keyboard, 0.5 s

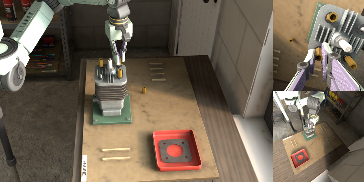R -50 767 1109, 0 100 -1, -93 0 -38, 11. Base. Camera 1005, 1 64 77, 100 -2 0

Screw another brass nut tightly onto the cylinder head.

> r1 e60 l1 x11
